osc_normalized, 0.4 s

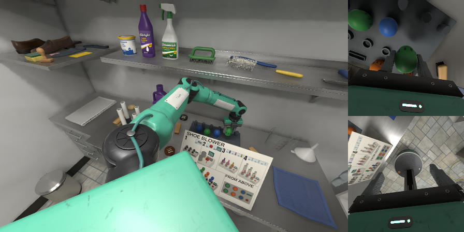R 498 -39 458, 0 0 -100, 0 -100 0, 110. L 694 452 116, 1 0 -100, 86 -52 0, 48. Base. Head 65 40. Camera 93 78 765, 32 69 -65, 91 -42 0

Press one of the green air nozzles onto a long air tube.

[0.004, 0.002, 0.000, 0.000, 0.000, 0.000, -1.00, -0.460, 0.346, 0.161, 0.009, 0.004, 0.027, 0.30, 0.000, 0.000, 0.000, 0.000, 0.000]
